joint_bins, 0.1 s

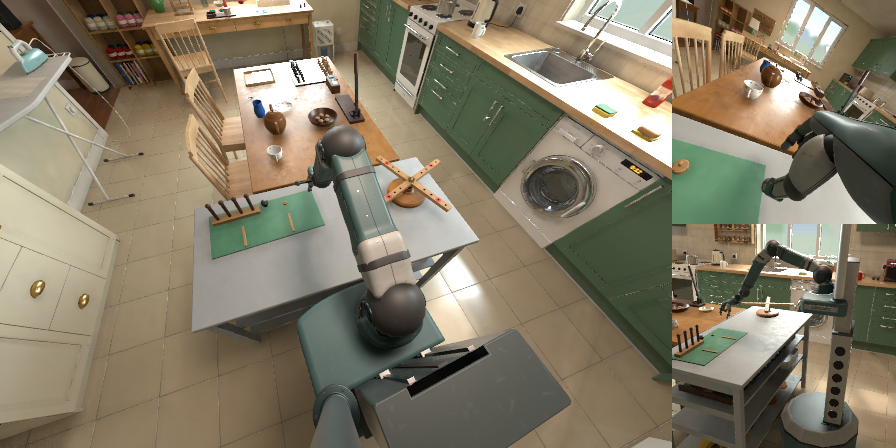R joints 4 61 89 -18 20, 738 -18 118, 22 20 -96, 93 -34 15, 32, tips 15 14 124, 15 79 126, 6 44 74. Torso joints 729. Base. Head -22 57. Camera 5 146 907, 50 -21 -84, -38 -93 0

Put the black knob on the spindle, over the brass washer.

122 132 118 139 121 85 128 128 128 128 128 128 128 128 128 128 128 128 128 128 128
